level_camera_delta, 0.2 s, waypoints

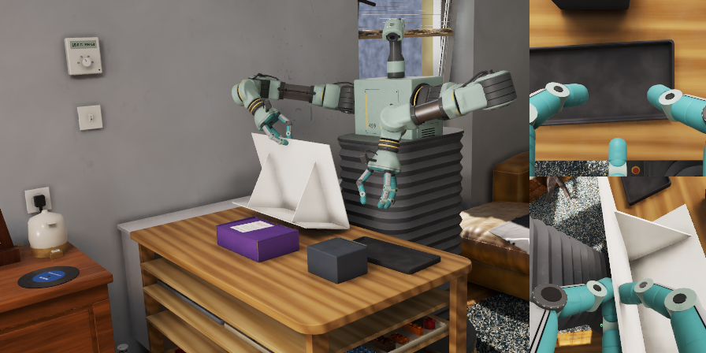R 61 273 1924, 58 70 -42, -75 66 7, 0, tips 0 -8 143, 3 6 142, -7 -2 142. L 300 417 1586, -25 95 -18, -89 -15 43, 59, tips 0 38 146, 33 -18 146, -33 -19 146. Base. Camera 1312, -1 20 98, 100 6 0

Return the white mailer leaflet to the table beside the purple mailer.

R480523485500505500524t500522485i481475476m525493481 L500500500500500500500t500500500i500500500m500500500 B500500500
